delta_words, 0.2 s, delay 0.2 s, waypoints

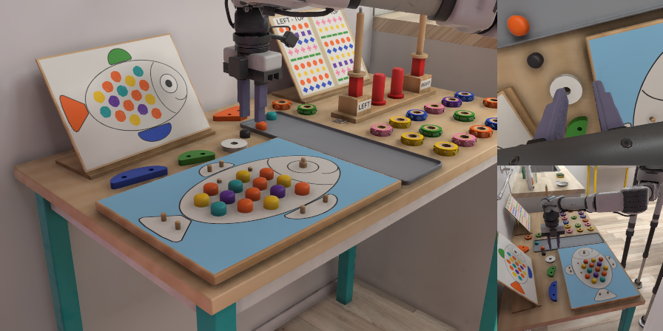R 4 356 1082, 0 100 0, 69 0 -73, 31. Base. Camera 1200, 0 40 92, 100 1 0

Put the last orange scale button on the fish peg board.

R right 20 down 10 away 90 tipaway 0 B500500500
